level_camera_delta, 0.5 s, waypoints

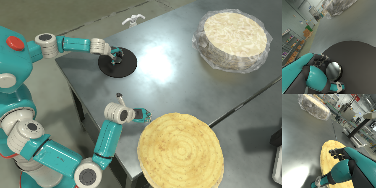R 56 799 421, 1 95 31, 99 -5 12, 63, tips 10 -8 81, 14 69 82, 3 70 83, -8 70 80, -19 69 68. L -40 879 757, 22 97 -8, -55 5 -84, 53, tips 10 1 82, 14 -62 83, 3 -62 83, -8 -63 80, -18 -63 70. Camera 898, 7 84 54, 100 -8 0

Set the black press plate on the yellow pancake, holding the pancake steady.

R500500500 L499500500500500500488t500493500i500506500m500505500r500506500l500505502
